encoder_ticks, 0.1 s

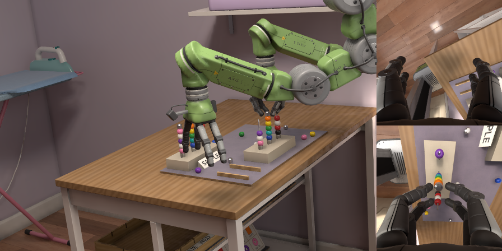R joints -27 -20 71 64 114 155 141, 428 -20 148, 0 0 -100, 100 -1 0, 23, tips 18 -19 146, 18 19 147, -18 19 147, -18 -19 147. L joints 36 -15 71 60 112 157 -136, 409 435 157, 0 -1 -100, 84 -54 0, 126, tips 18 74 147, 18 -74 147, -18 -74 147, -18 74 147. Torso joints 691. Base. Camera -432 1773 676, 53 -80 -27, -85 -52 -11
1740,1826,2858,2772,3343,3812,3655,23,18,-19,146,18,19,147,-18,19,147,-18,-19,147,2458,1874,2854,2734,3327,3833,497,126,18,74,147,18,-74,147,-18,-74,147,-18,74,147,691,0,0,2048

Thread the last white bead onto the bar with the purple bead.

1745,1821,2914,2728,3320,3837,3599,22,18,-19,146,18,19,147,-18,19,146,-18,-19,147,2458,1874,2854,2734,3327,3833,497,126,18,74,147,18,-74,147,-18,-74,147,-18,74,147,691,0,0,2048
